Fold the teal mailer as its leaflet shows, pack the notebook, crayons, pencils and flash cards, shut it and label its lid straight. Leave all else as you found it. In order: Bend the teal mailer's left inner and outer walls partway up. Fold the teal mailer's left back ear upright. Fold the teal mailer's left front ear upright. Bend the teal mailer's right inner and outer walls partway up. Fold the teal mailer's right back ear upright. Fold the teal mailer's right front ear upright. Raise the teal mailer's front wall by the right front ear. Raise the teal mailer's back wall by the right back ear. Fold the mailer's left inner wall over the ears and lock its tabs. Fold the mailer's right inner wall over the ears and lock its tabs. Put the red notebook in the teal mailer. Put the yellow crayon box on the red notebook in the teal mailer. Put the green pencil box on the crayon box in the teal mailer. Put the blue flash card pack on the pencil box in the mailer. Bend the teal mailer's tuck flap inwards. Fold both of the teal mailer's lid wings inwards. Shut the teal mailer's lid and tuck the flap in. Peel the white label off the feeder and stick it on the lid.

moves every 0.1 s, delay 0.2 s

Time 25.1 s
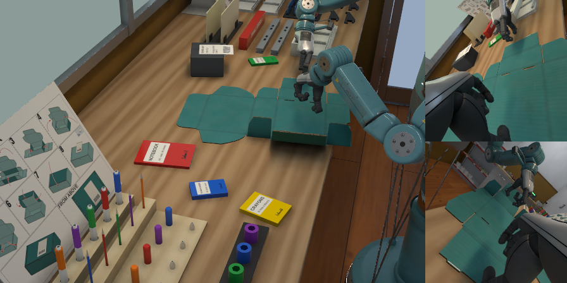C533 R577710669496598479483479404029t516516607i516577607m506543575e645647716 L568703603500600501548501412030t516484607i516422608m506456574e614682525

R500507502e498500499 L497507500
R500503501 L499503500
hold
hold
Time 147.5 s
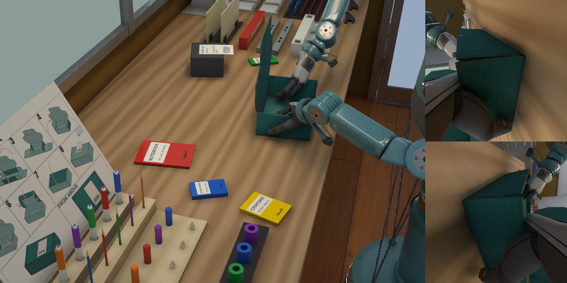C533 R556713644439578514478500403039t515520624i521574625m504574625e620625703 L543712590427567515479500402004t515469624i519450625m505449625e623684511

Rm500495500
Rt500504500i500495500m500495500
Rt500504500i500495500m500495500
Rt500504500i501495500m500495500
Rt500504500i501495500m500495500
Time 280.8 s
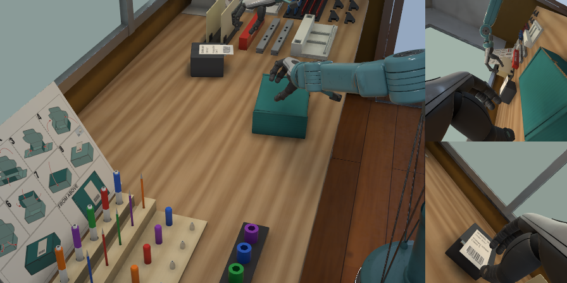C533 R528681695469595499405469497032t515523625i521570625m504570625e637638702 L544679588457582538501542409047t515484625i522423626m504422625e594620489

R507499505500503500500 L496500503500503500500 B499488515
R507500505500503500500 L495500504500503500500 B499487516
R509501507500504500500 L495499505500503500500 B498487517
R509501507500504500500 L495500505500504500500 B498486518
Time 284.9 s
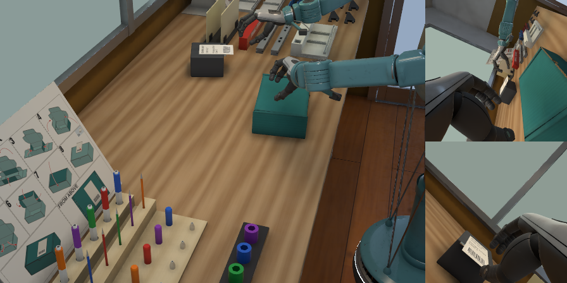C533 R531689694435576500424435500032t515523625i521570625m504570625e638653736 L544679588458582538502543410047t515484625i522423626m504422625e621626516

R494516500501501520500
R490516500501501519500
R487514499500500516500
R486510499500499512500
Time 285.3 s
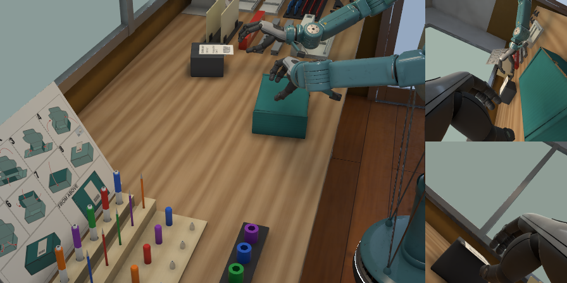C533 R529695694416554502446416501032t515523625i521570625m504570625e643668728 L544679588458582538502542409047t515484625i522423626m504422625e621626516

R485505499501499507500
R484502499500500504500
R483501500
R484501500500500500500
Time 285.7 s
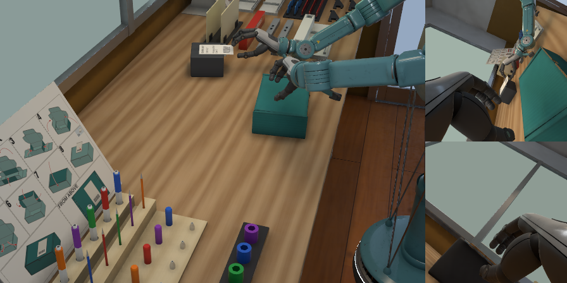C533 R522699694409541501459409500032t515523625i521570625m504570625e638673719 L544679588458582538502542409047t515484625i522423626m504422625e621626516

R490500500
hold
hold
hold
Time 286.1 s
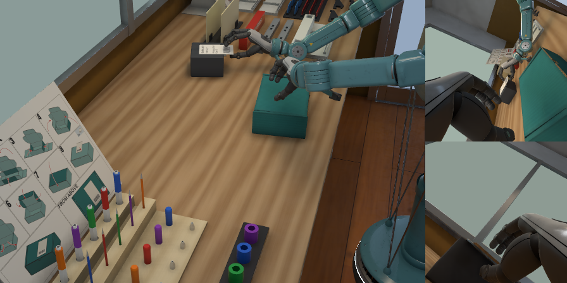C533 R517699694409540501460409501032t515523625i521570625m504570625e632672714 L544679588458582538502542409047t515484625i522423626m504422625e621626516

Rt500506500i500495500m500495500
hold
Rt500506500i500495500m500495500
Rt500505500i500495500m500495500
Rt500505500i500495500m500495500
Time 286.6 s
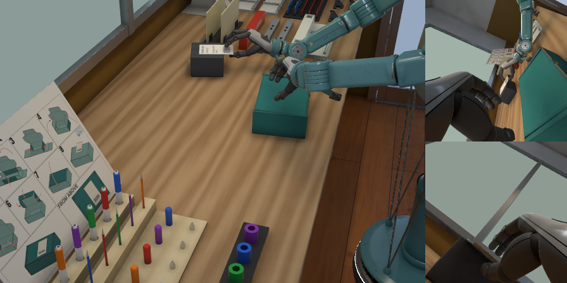C533 R517699694409541501459409501023t515528625i521566625m504566625e632672714 L544679588458582538502543409047t515484625i522423626m504422625e621626516

Rt500505500i500494500m500495500
Rt500505500i500494500m500495500
Rt500505500i500494500m500495500
Rt500505500i500494500m500495500
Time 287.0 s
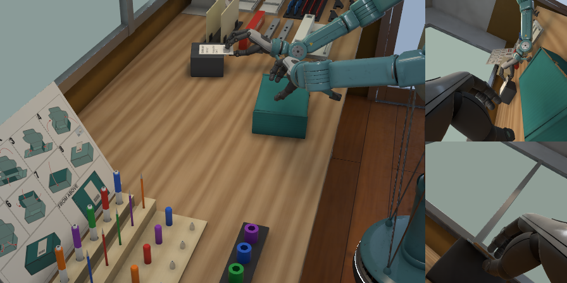C533 R517699694409541501459409501011t516534625i521560626m504560625e632672714 L544679588458582538502543410047t515484625i522423626m504422625e621626516

Rt500505500i500494500m500494500
Rt500505500i500495500m500494500
Rt500502499i500497499m500499499
Rt500506497i499495497m500499498
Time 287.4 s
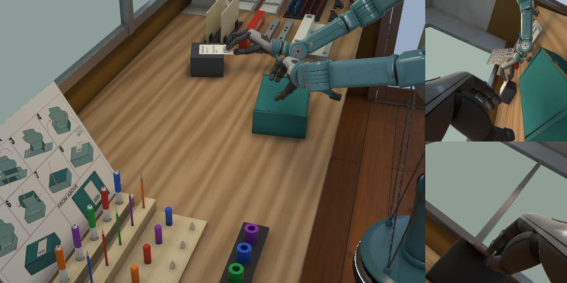C533 R517699694409540501460409501001t516538625i521554626m504554626e632672714 L544679588458582538502543410047t515484625i522423626m504422625e621626516

R499501500t501510496i499493497m500498498
Rt501512496i499494497
Ri500495497m500498499
Ri500495497
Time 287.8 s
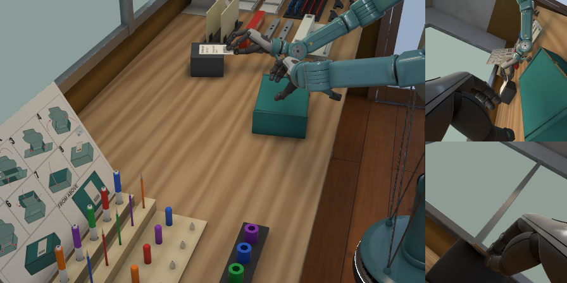C533 R517699694408540501460408501000t515539624i521551626m504553625e632672714 L544679588458582538502543410047t515484625i522423626m504422625e621626516

Ri500495497
hold
R500501500
R500498500 L499500500
R501494500 L499500500500501500500
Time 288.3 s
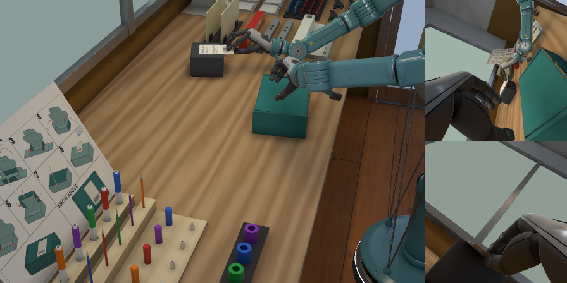C533 R517698694408540501460408501000t516539624i522551626m504553624e632672714 L544679588458582538502543410047t515484625i522423626m504422625e621626516

R501488500 L499500500
R503482500
R505477500
R506472500
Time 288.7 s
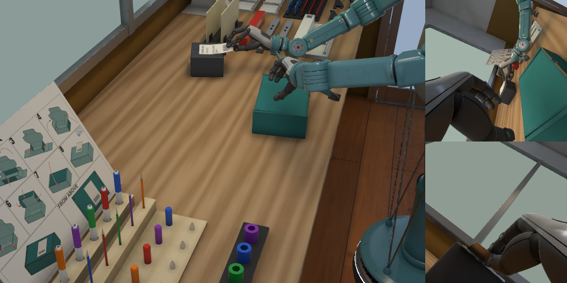C533 R517695694409541501459409501000t515540624i521550625m504553624e633671716 L544679588458582538501543409047t515484625i522423626m504422625e621626517

R505468499
R508469495
R512475488500501500500t501509497i499497498m500497499
R516484478500502500500
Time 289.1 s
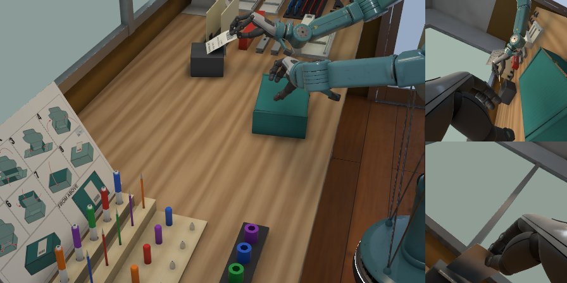C533 R519683694409541501459409501000t515540624i521550625m504553625e637670721 L544679588458582538501543410047t515484625i522423626m504422625e621626517

R519493468500502501500e505508494
R521499462500503501500
R522501460500503500500
R522502459500503500500
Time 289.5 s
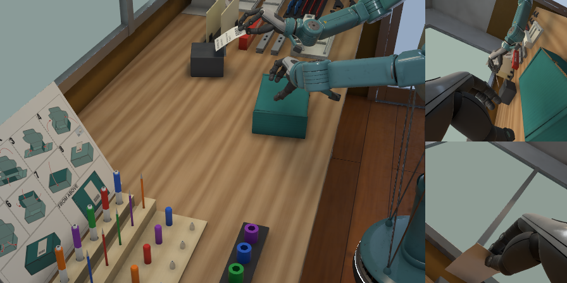C533 R527677683409540503460409502000t515540624i521550625m504553625e641672722 L544679588458582538501543409047t515484625i522423626m504422625e621626517

R522502458500503500500
R523502458500503500500e502515476
R523501459500503500500
R522501460500503500500
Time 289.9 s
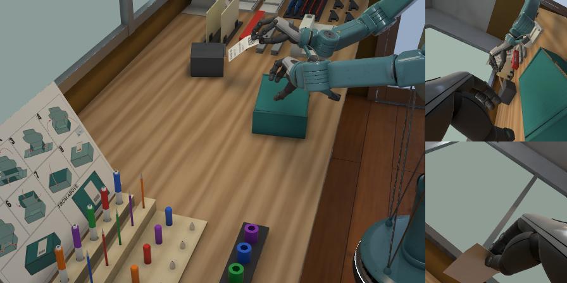C533 R536678665409541508459409504000t515540624i521550625m504553625e643679713 L544679588458582538501543409047t515484625i522423626m504422625e621626517

R522502459500503500500
R522502459500503500500
R522501459500503500500
R522501459500503500500e503508467
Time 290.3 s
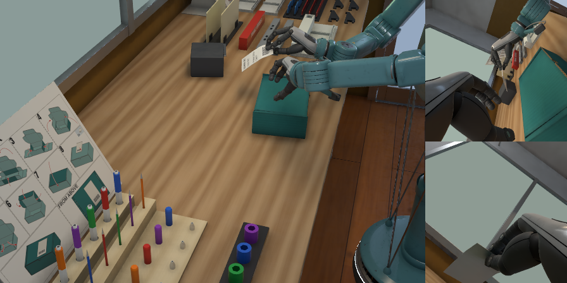C533 R546678648410541512460409506000t515540624i521550625m504553625e644685701 L544679588458582538501542409047t515484625i522423626m504422625e621626517

R522502459500503500500
R521501462i500498498m501497498
R519501466500502500500
R514501475500502500500
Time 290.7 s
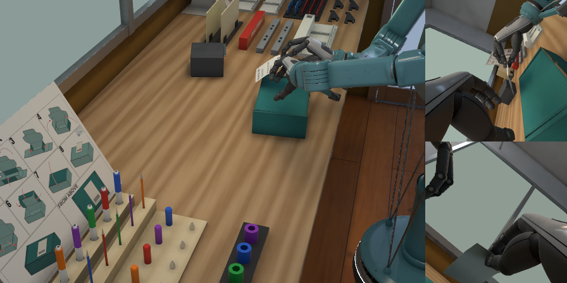C533 R556679631410541516460409508000t515540624i521550625m504553625e646689686 L544679588458582538501542409047t515484625i522423626m504422625e621626517

R508501485
R503501494
R501500498500500500500
hold
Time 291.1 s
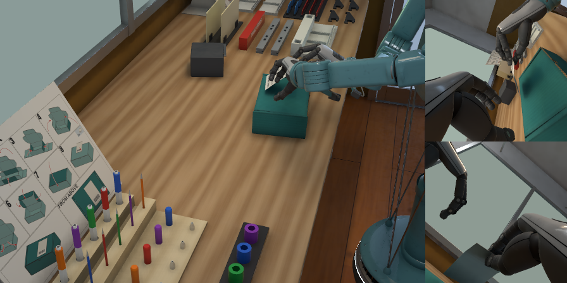C533 R561679621411541518460409508000t515540624i521550625m505553624e648690676 L544679588458582538501543409047t515484625i522423626m504422625e621626517

hold
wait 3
R499499501
hold
hold
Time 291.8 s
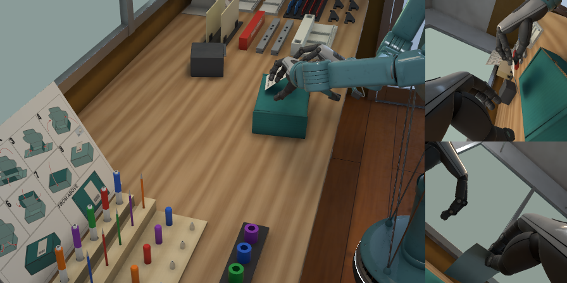C533 R561679621411541518460409508000t515540624i521550625m505553624e648690675 L544679588458582538501543409047t515484625i522423626m504422625e621626517

hold
R499503500499501501500
R498506500497503501500
R497510500496503501500 L500501503
